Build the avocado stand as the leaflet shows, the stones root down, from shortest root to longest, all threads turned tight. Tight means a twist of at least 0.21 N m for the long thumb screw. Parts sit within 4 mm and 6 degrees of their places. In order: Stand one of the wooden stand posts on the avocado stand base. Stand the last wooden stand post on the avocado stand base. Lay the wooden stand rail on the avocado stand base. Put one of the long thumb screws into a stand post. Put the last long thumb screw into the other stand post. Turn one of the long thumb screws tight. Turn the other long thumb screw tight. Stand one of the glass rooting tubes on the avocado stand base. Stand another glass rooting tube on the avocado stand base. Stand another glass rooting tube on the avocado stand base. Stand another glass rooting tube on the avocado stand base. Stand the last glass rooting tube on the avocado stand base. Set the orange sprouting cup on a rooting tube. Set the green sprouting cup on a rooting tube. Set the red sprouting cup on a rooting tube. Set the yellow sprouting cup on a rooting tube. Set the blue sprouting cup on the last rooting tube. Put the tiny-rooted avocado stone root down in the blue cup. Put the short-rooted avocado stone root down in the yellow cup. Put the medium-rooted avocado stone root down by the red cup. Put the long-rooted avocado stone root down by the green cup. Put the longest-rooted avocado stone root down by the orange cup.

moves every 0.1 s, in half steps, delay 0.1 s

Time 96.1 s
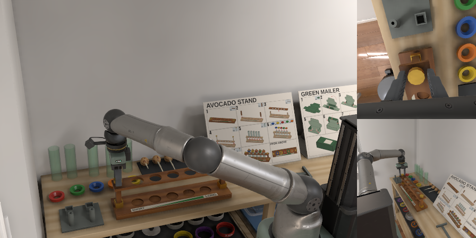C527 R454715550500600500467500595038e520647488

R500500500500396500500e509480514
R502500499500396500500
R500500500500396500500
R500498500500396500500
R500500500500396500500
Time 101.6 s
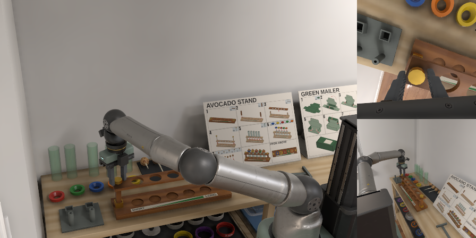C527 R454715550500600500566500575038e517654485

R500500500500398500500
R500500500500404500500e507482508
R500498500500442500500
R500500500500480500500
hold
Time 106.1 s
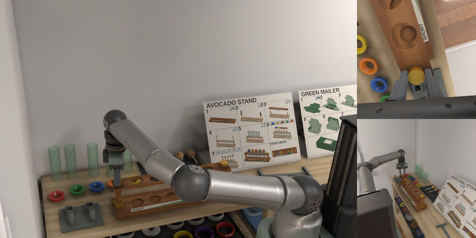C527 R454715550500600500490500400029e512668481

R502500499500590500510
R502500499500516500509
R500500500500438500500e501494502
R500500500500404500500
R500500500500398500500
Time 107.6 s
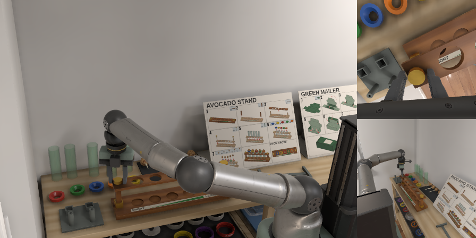C527 R454715550500600500600500506038e515659483

R500500500500398500500
R500500500500396500500
R500500500500398500500
R500500500500398500500
R501500502500398500500e507482508
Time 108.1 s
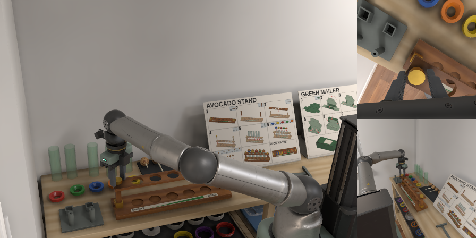C527 R454715549501600500541500591038e518652486

R500498500500398500500
R500500500500398500500
R500500500500398500500
R500500500500398500500
R500500500500398500500e508480512
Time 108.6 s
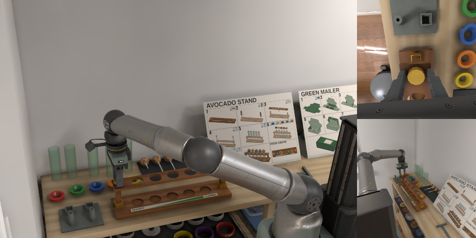C527 R454715550500600500447500585038e520646489

R500500500500398500500
R499500498500398500500
R500498500500398500500
R501500502500398500500
R500500500500398500500e509484518
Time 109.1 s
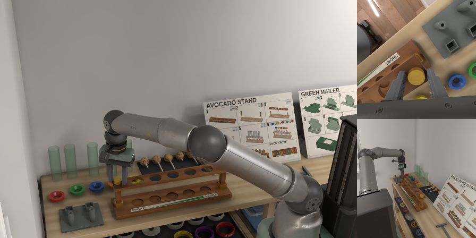C527 R454715550500600500401500513038e522641493

R500500500499412498485
R500500500500486500500
R500500500500556500500
R500500500500552500500
R500500500500520500500
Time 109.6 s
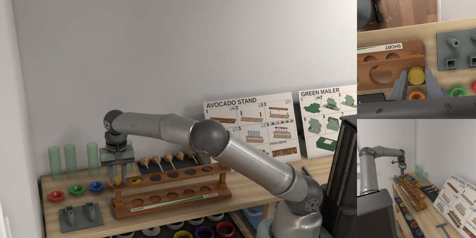C527 R454715550500600500401500483029e523639494

hold
R500500500500500500490
hold
hold
R500500500500544500500
R500500500500588500500
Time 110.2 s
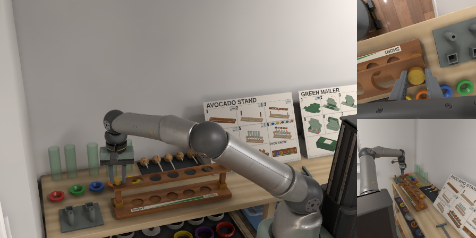C527 R454715550500600500400500500029e523640493

R500500500500602500500
R500500500500602500500e486526479
R500500500500602500500
R500500500500602500500
R500500500500602500500
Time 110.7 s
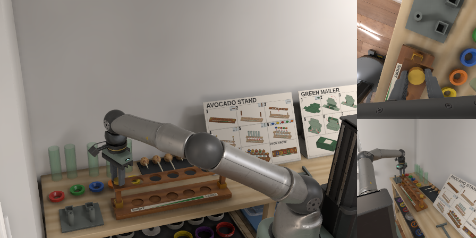C527 R454715550500600500444500583029e520646488

R500500500500602500500
R498500501500602500500e488528485
R498500501500602500500
R500500500500602500500
R500500500500604500500
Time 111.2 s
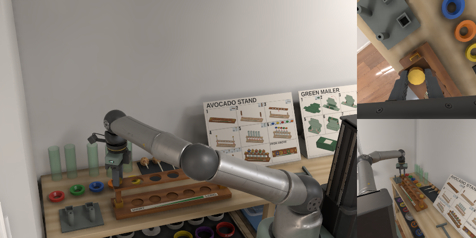C527 R454715550500600500538500592029e517653485

R500500500500602500500
R500500500500602500500e491526493
R500500500500604500500
R500500500500602500500
R501500502500602500500
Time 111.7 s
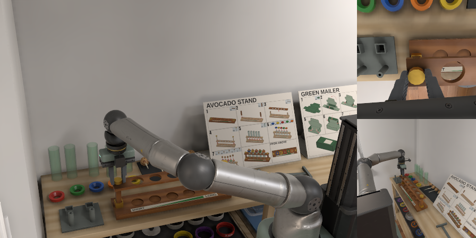C527 R454715549500600500596500529029e516658483

R501500502500602500500
R501500502500602500500e492522496
R501500502500604500500
R501500502500604500500
R501500502500602500500
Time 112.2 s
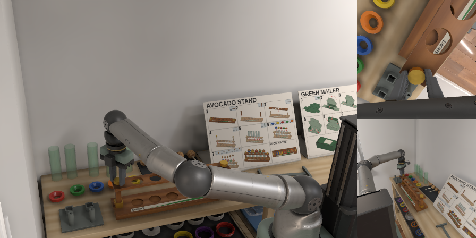C527 R454716550500600500570500429029e514664482

R501500502500602500500e493522498
R500500500500604500500
R502500499500602500500
R502500499500602500500
R502500499500602500500e494518500
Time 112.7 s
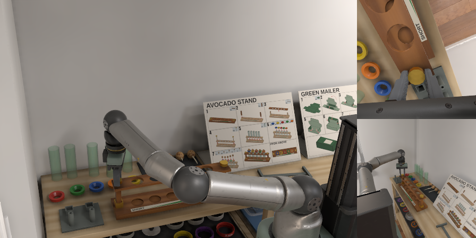C527 R454716550500600500480500402029e512668481

R502500499500588500510
R500500500500514500509
R500500500500434500500
R500500500500400500500
R500500500500394500500e503490501
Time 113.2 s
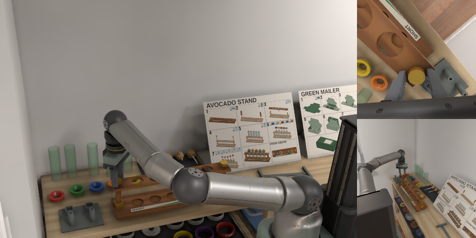C527 R454716550500600500488500401038e513668481

R500502500500394500500
R500500500500392500500
R500498500500394500500
R500500500502394499500e504488501
R500500500502394499500
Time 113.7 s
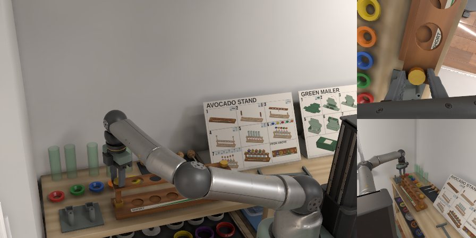C527 R454716550500600500578500438038e514664482

R500500500500394500500
R501500502500392500500
R500500500500394500500e505484502
R499500498500394500500
R500500500500394500500
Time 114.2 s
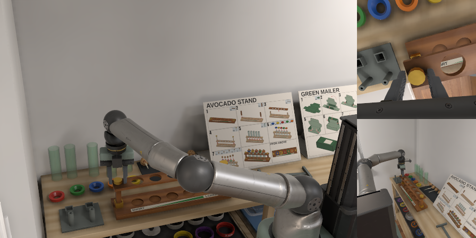C527 R454716550500600500597500525038e515660483

R501500502500394500500
R500500500500394500500e506480506
R500500500500394500500
R500500500500394500500
R501500502500394500500
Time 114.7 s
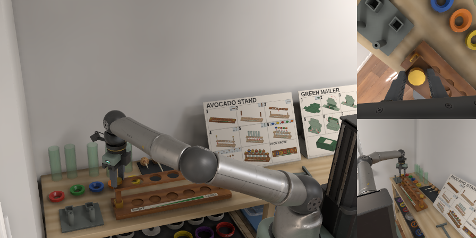C527 R454716550500600500520500598038e517652486

R500498500500408500485
R500500500500482500500e502500499
R500500500500560500500
R500500500500594500500
R500500500500600500500
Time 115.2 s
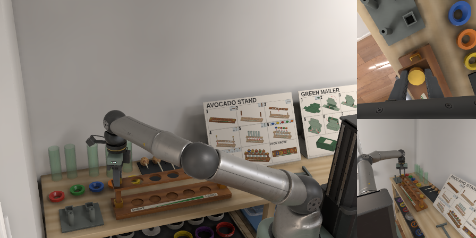C527 R454716550500600500523500597029e517652486

R500500500500600500490e492526488
R500500500500600500500
R500500500500600500500
R500500500500600500500
R500500500500600500500
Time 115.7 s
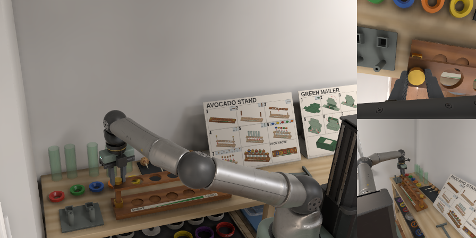C527 R454716550500600500593500537029e515658483

R500500500500600500500e493524492
R500500500500600500500
R500498500500600500500
R500498500500600500500
R500498500500600500500e496520495
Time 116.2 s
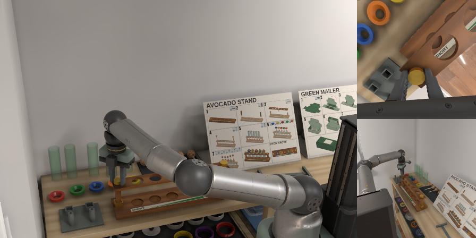C527 R454716550500600500584500445029e514663482

R500498500500600500500
R500498500500600500500
R500498500500602500500
R502500499500602500500e495518498
R502500499500602500500
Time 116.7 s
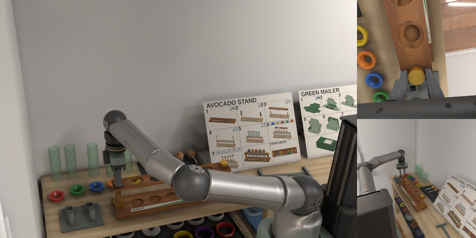C527 R454716550500600500504500400030e512668482

R500500500500594500500
R500500500500560500500
R500500500500522500500
hold
hold
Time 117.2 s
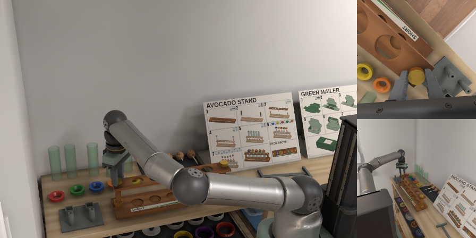C527 R454716550500600500461500408029e512669482

R500500500500530500500
R500500500500554500500e497512499
R500500500500540500500
hold
hold
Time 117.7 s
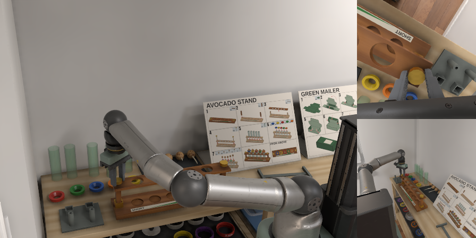C527 R454716550500600500439500421029e512671481

R500500500500502500513
hold
R500500500500502500500
hold
hold
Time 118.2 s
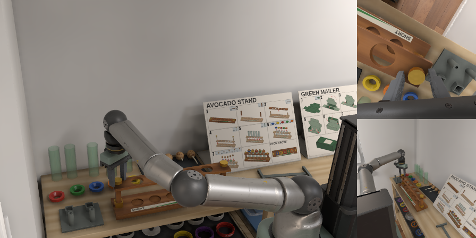C527 R454716550500600500438500422042e512671482

R500492500
R501480504
R503464520501496502500
R501454540501492504504
R505456566504490505500
R505466585505488507504
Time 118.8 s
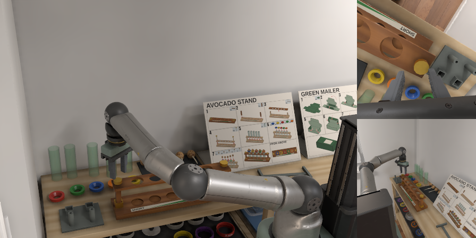C527 R454707556498600501441500419046e511665488

R506474594503488508500
R505482598502488506504e493494575
R505486598504488505500e492498579
R506492600504488505500e498500577
R505494598505490507500
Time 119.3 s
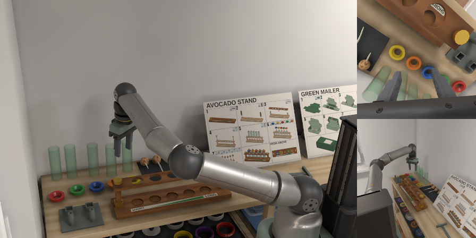C527 R456701582493600504451500413054e510663510

R504498601505490507500
R504502596505488507500
R502510590503488508500
R498520573502490506500
R498526554504492505500
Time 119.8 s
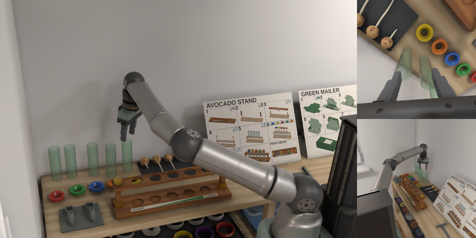C527 R457702609486599505460499408054e512664532

R496522529503494503500
R497518510
R499510503
hold
R500500500
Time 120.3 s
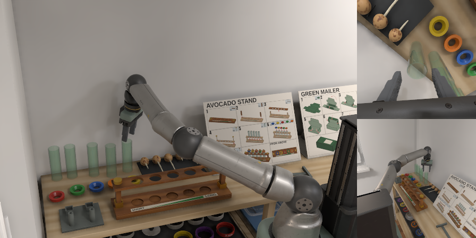C527 R456707614484599506464500407054e512666535

hold
R500502500
R500510500
R497518499501500502500
R495528498
R496534499
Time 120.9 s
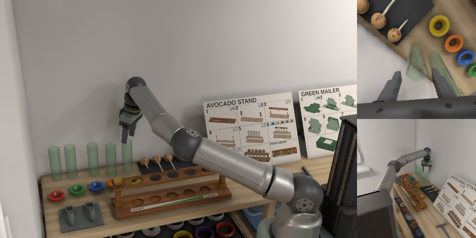C527 R456711614484598507464500407054e511668533

R494530502
R496522501
R498516501
R498510501
hold
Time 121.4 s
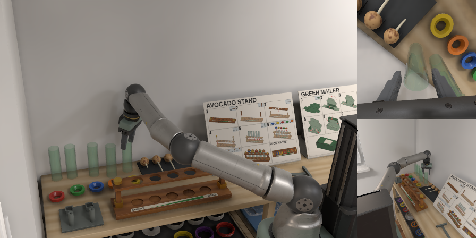C527 R455717614484598507464500407054e510671533

R500500500
R500500500500498500492
hold
R500500500500500500492
hold
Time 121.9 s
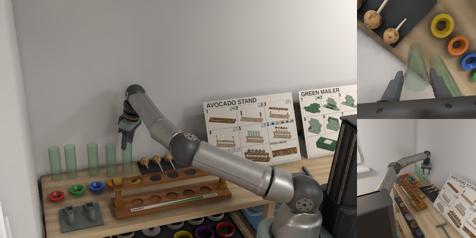C527 R455717614484598506464500407042e510671533

R500500500500500500492
hold
R500498500
R504488499
R513474493
R531458485500498500500e500478470
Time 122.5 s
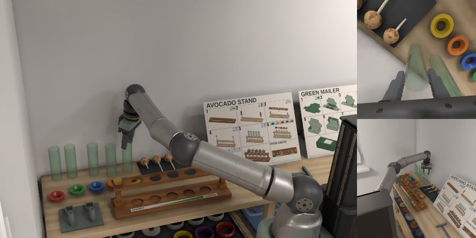C527 R455715614484598506464500407042e511669532

R548448474500494500500e497474456
R565446468500494500500e501464442
R576450462499496498500
R580454461499496498500
R581458460500496500500
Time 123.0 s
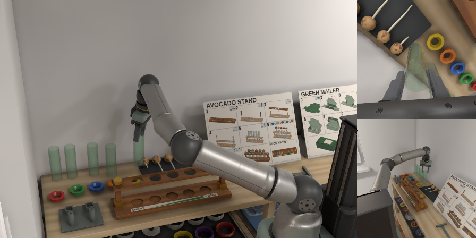C527 R469703607483598506468500405042e511661520

R583460460500496500500
R583462458499494498500
R583464458e515472452
R585464459499496498500e516476454
R585464459499494498500
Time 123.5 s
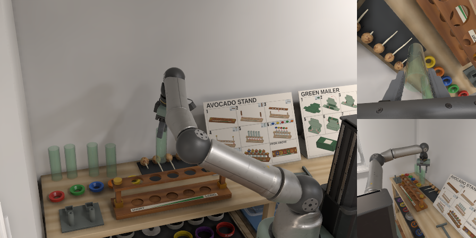C527 R492692596482598505472500404042e515651505

R585466459
R585468459499496498500
R587472458499494498500
R587476458
R581482460500496500500e520482465
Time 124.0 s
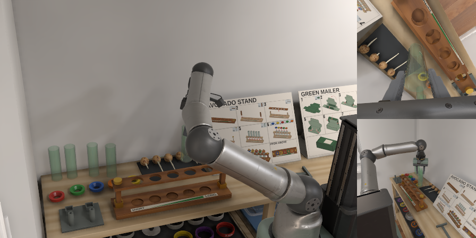C527 R518683583482598504477500403042e523641491

R568496465500494500500
R551508476499494498500
R529514485
R511514496
R504508499
